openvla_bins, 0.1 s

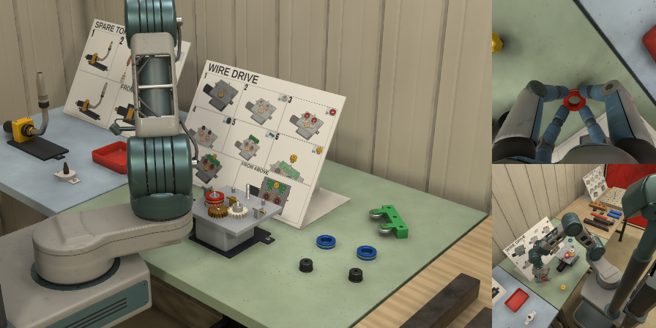R -200 39 1721, 1 91 42, 67 -32 67, 32, tips 0 -25 157, 27 0 157, 0 26 157, -24 0 157. Base. Camera 1631, -1 -91 -42

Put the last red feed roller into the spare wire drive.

136 122 114 128 128 128 27 128 128 128 128 128 128 128 128 128 128 128 128 128 128 128
